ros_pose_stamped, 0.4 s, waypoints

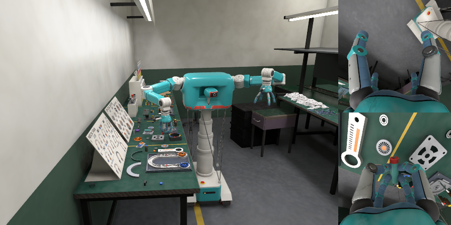R 494 -387 902, 0 0 -100, -96 28 0, 23, tips 0 -18 122, 17 0 123, 0 18 123, -18 0 123. L 394 359 1071, 0 0 -100, 0 -100 0, 126, tips 0 73 123, 73 0 123, 0 -73 123, -73 0 123. Base. Camera 2024 -410 1516, -95 3 -30, 4 100 -2
right_pose: {position: {x: 0.4938, y: -0.3872, z: 0.9018}, orientation: {x: 0.602, y: -0.799, z: -0.001, w: 0.001}}
right_gripper: {position: 0.0228}
right_thumb: {thumb_x: 0.0000, thumb_y: -0.0184, thumb_z: 0.1223}
right_index: {index_x: 0.0172, index_y: 0.0000, index_z: 0.1226}
right_middle: {middle_x: 0.0000, middle_y: 0.0178, middle_z: 0.1227}
right_ring: {ring_x: -0.0181, ring_y: 0.0000, ring_z: 0.1229}
left_pose: {position: {x: 0.3936, y: 0.3593, z: 1.0714}, orientation: {x: -1.000, y: 0.000, z: 0.001, w: 0.000}}
left_gripper: {position: 0.1261}
left_thumb: {thumb_x: 0.0000, thumb_y: 0.0727, thumb_z: 0.1231}
left_index: {index_x: 0.0728, index_y: 0.0000, index_z: 0.1231}
left_middle: {middle_x: 0.0000, middle_y: -0.0728, middle_z: 0.1231}
left_ring: {ring_x: -0.0728, ring_y: 0.0000, ring_z: 0.1231}
base: {forward: 0.0000, left: 0.0000, turn_left: 0.000}

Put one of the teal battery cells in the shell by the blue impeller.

right_pose: {position: {x: 0.5360, y: -0.3577, z: 0.9018}, orientation: {x: 0.387, y: -0.922, z: 0.002, w: -0.001}}
right_gripper: {position: 0.0083}
right_thumb: {thumb_x: 0.0000, thumb_y: -0.0110, thumb_z: 0.1189}
right_index: {index_x: 0.0054, index_y: 0.0000, index_z: 0.1170}
right_middle: {middle_x: 0.0000, middle_y: 0.0054, middle_z: 0.1166}
right_ring: {ring_x: -0.0048, ring_y: 0.0000, ring_z: 0.1165}
left_pose: {position: {x: 0.3936, y: 0.3594, z: 1.0713}, orientation: {x: -1.000, y: -0.001, z: 0.001, w: 0.000}}
base: {forward: 0.0000, left: 0.0000, turn_left: 0.001}
